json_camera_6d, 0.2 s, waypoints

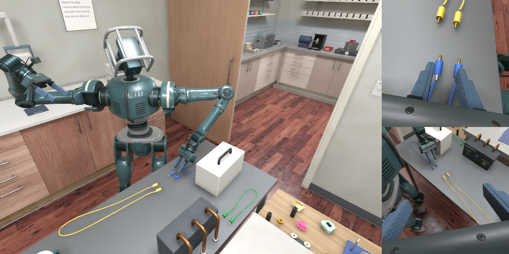R -570 -135 908, 77 57 29, 11 32 -94, 110. L -74 236 1202, -53 84 6, -61 -43 67, 34. Base. Camera 899, 2 -85 -53
{"right": {"position": [-0.570, -0.135, 0.908], "rotation": [0.633, -0.752, -0.183, 0.113, 0.324, -0.939], "gripper": 0.110}, "left": {"position": [-0.074, 0.236, 1.202], "rotation": [-0.588, -0.324, -0.742, -0.607, -0.430, 0.668], "gripper": 0.034}, "base": [0.000, 0.000, 0.000]}

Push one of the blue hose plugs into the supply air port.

{"right": {"position": [-0.570, -0.135, 0.908], "rotation": [0.633, -0.752, -0.183, 0.113, 0.324, -0.939], "gripper": 0.110}, "left": {"position": [-0.077, 0.257, 1.205], "rotation": [-0.580, -0.318, -0.750, -0.620, -0.425, 0.659], "gripper": 0.034}, "base": [0.000, 0.000, 0.000]}
